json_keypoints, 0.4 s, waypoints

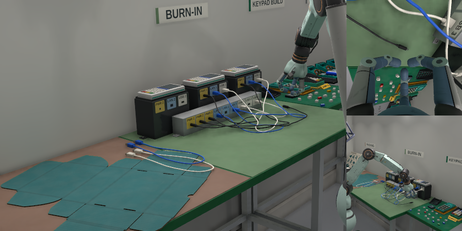R 456 -344 867, 33 -7 -94, 92 -21 33, 16, tips 0 -16 132, 14 8 133, -14 8 132. Base. Camera -580 1333 1338, 69 -67 -27, -70 -71 -6
{"arm": {"points": [416.6, -336.0, 980.0, 439.0, -340.4, 860.8, 472.5, -348.2, 872.9], "thumb": [0.0, -16.0, 132.3], "index": [14.0, 8.0, 132.8], "middle": [-14.3, 8.5, 132.4]}, "base": [0.0, 0.0, 0.000]}

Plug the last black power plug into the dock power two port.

{"arm": {"points": [414.7, -335.5, 955.9, 437.8, -340.5, 836.8, 471.1, -348.6, 849.2], "thumb": [0.0, -15.3, 132.6], "index": [14.1, 8.0, 132.7], "middle": [-14.0, 8.4, 132.2]}, "base": [-0.1, 0.0, 0.000]}
